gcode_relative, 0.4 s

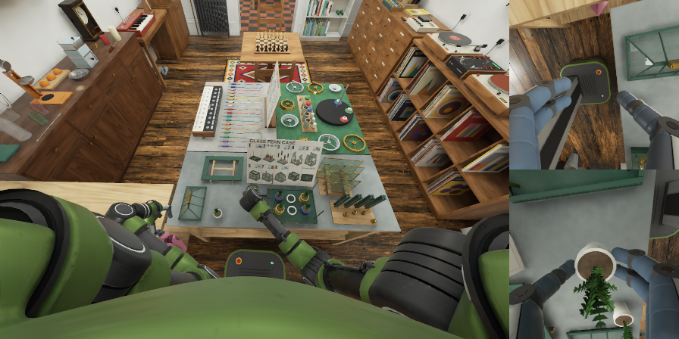R 412 31 101, 0 0 -100, -100 1 0, 40, tips 0 -28 145, 12 29 146, -12 28 146. L 255 411 215, -14 -6 -99, 96 -26 -12, 55, tips 0 37 145, 12 -36 146, -12 -35 146. Base. Camera 99 5 986, 51 3 -86, 5 -100 0

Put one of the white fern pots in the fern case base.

T1 G91 G1 X21.2 Y-74.6 Z57.1 A0.1 B-0.1 C-9.6 S24.8
T2 G91 G1 X0.0 Y0.0 Z0.0 A0.0 B0.0 C0.0 S55.3
